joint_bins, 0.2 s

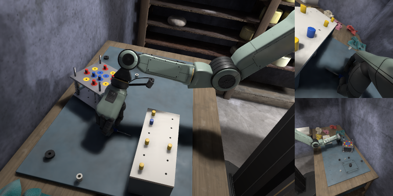R joints -7 33 64 34 -83 -67, 688 201 907, -1 0 -100, 27 96 0, 10, tips 23 36 129, 24 77 130, 8 52 90, -14 49 79. Torso joints 732. Base. Camera 547 664 1493, 5 -75 -66, -98 -17 12

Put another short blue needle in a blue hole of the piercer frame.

128 129 140 127 118 135 22 128 128 128 128 128 128 128 128 128 128 128 128 128 128 128 128
